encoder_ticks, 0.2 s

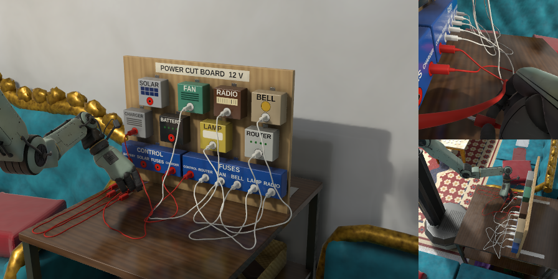R joints -20 31 62 -40 -98 137, 695 56 39, 42 -9 -91, -37 -93 -7, 1, tips 22 42 128, 24 70 131, 8 54 76, -13 51 67. Torso joints 645. Base. Camera -471 -949 694, 81 50 -31, 52 -85 -1
1822,2400,2749,1597,929,3606,1,22,42,128,24,70,131,8,54,76,-13,51,67,645,0,0,2048

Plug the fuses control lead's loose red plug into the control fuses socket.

1818,2364,2831,1568,932,3521,0,24,57,121,27,55,123,8,54,76,-13,52,67,645,0,0,2048
